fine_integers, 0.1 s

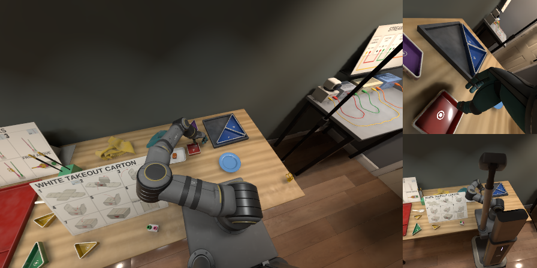R 454 27 77, 0 8 -100, 1 -100 -8, 32, tips 13 17 105, 17 61 105, 3 61 105. Base. Camera 12 139 748, 59 -17 -79, -27 -96 0
45429,2669,7671,-30644,-103,-32,3150,1296,1693,10470,1738,6088,10515,300,6117,10509,0,0,0

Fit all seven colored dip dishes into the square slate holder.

45414,2657,7072,-30650,-37,-36,2932,1294,1998,10470,1737,5892,10514,300,5877,10512,16,-8,-5
